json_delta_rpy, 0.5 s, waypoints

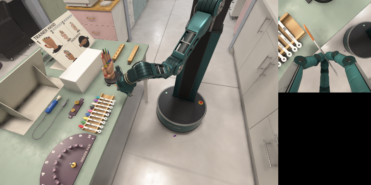R 522 -297 945, -20 -26 -95, -45 88 -15, 0, tips 0 -7 152, 9 5 153, -6 3 152. Base. Camera 922 9 1556, -54 -30 -79, -41 91 -7

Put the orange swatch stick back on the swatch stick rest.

{"arm": {"position": {"x": 16.7, "y": -80.4, "z": 18.5}, "rotation": {"roll": 6.3, "pitch": -2.0, "yaw": 6.8}, "thumb": {"thumb_x": 0.0, "thumb_y": 11.9, "thumb_z": -6.5}, "index": {"index_x": -17.1, "index_y": -9.9, "index_z": -11.0}, "middle": {"middle_x": 14.3, "middle_y": -8.1, "middle_z": -9.9}}, "base": {"forward": -0.1, "left": 0.0, "turn_left": 0.0}}
